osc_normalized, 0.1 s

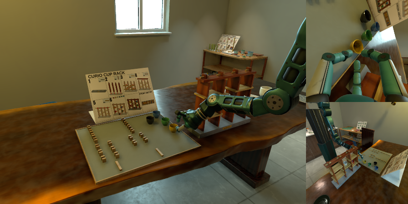R 543 -52 74, 73 -24 -64, -1 -94 35, 26, tips 0 -22 152, 19 11 152, -18 10 152. Base. Camera 56 771 605, 58 -71 -39, -77 -64 2

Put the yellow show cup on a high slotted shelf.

[0.017, 0.008, -0.005, -0.012, 0.006, -0.015, 0.65, 0.000, 0.000, 0.000, 0.000, 0.000, 0.000, 0.000, 0.000, 0.000, 0.000, 0.000, 0.000]
